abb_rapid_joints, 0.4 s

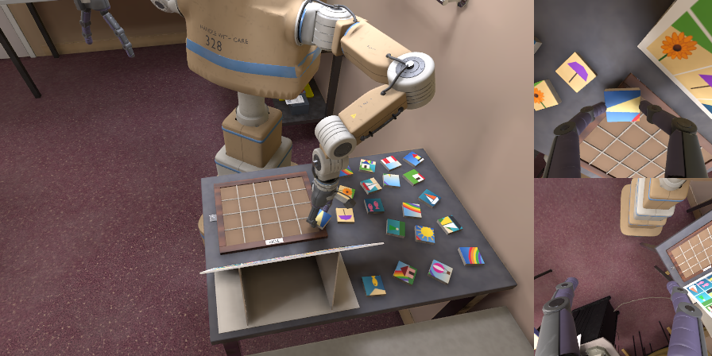R joints 154 15 -123 91 -84 59 60, 352 -209 434, 0 0 -100, 0 100 0, 126, tips 0 -74 146, 0 74 147. L joints 98 60 -122 105 -64 -3 -56, 335 415 57, 0 0 -100, 99 -16 0, 45, tips 0 31 146, 0 -31 146. Torso joints 532. Base. Camera 893 550 860, -58 -32 -75, -47 88 -1
T_ROB_R: MoveAbsJ [153.6,15.5,-122.6,90.6,-83.6,58.9,60.2], vmax, fine, tool0;
T_ROB_R: g_MoveTo 126.1;
T_ROB_R: Set_thumb [0.0,-74.4,146.1];
T_ROB_R: Set_index [0.0,73.6,146.7];
T_ROB_L: MoveAbsJ [98.4,60.2,-122.4,105.3,-64.2,-3.1,-55.8], vmax, fine, tool0;
T_ROB_L: g_MoveTo 45.3;
T_ROB_L: Set_thumb [0.0,31.0,145.5];
T_ROB_L: Set_index [0.0,-31.0,146.2];
Set_torso [532.1];
Set_base [0.0,0.0,0.0];

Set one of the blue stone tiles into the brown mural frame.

T_ROB_R: MoveAbsJ [153.7,15.5,-122.5,90.7,-83.6,58.9,60.3], vmax, fine, tool0;
T_ROB_L: MoveAbsJ [96.2,47.2,-122.3,99.5,-61.4,-0.7,-83.1], vmax, fine, tool0;
T_ROB_L: g_MoveTo 30.9;
T_ROB_L: Set_thumb [0.0,19.4,142.7];
T_ROB_L: Set_index [0.0,-14.1,142.2];
Set_base [-0.1,0.2,0.0];
